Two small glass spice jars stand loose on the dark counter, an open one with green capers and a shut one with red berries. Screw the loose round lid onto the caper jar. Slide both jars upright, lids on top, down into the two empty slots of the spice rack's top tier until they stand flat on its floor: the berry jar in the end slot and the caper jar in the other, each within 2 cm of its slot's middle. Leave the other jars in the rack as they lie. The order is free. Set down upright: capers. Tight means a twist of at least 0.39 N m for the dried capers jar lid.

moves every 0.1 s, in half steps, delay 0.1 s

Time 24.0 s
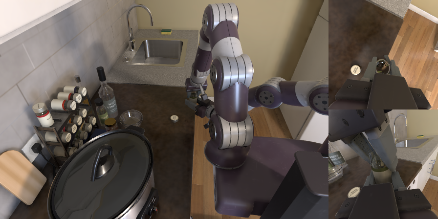C540 R527666469434504575575500566041e591606396 L532660466495590543599500512037e539548405

hold
hold
hold
L504484489498500501500
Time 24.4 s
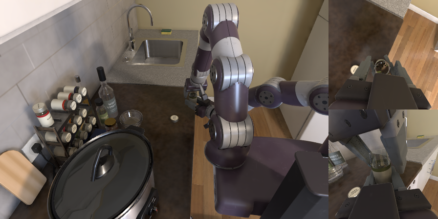C540 R527665469434504575575500566041e591606396 L532660467495590543599500512068e539548405

L506460475493500499500
L489446461483492497500
L458446447471478494500
L428468441462464489500
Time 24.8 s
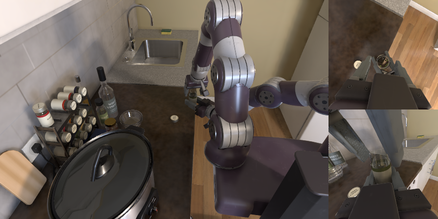C540 R527665469434504575575500566041e591606396 L531653462495593538599499514068e539543399

L409502445460452485500
L414540458465450487500
L438570471474460492500
L464576479482470495500
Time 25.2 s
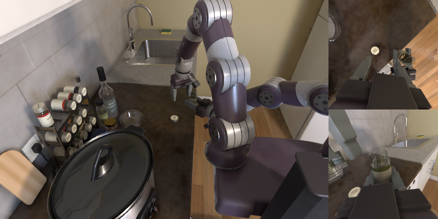C540 R527665469434504575575500566041e591606396 L514653451498599510589497545068e530544400

L482560484488480497500
L491536491496488500500
L497514495
hold
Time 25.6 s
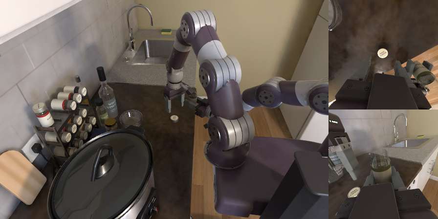C540 R527665469434504575575500566041e591606396 L509667449500600500581500559068e524553408

L503498497500500500500
hold
L501498497
L501512497500500500494
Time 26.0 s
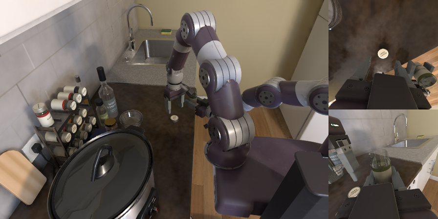C540 R527665469434504575575500566041e591606396 L509667448500600500580500559068e524554408

L501538497
L501556497
L499562498
L501554497
